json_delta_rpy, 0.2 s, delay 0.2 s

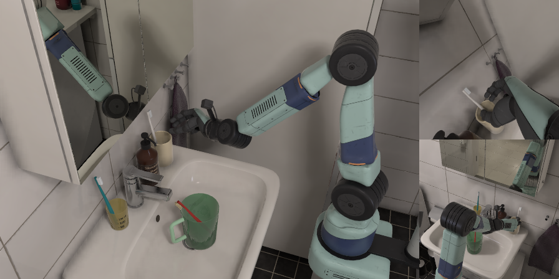R 584 -73 158, 87 20 -45, 22 -98 -1, 26, tips 15 26 124, 23 68 125, 6 67 126, -10 40 66, -21 39 60. Camera 110 918 1015, 26 -72 -64, -94 -34 0

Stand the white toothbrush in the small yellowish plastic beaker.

{"arm": {"position": {"x": 3.1, "y": -0.7, "z": -0.7}, "rotation": {"roll": 0.3, "pitch": -0.5, "yaw": -0.5}, "grip": 0.28}}
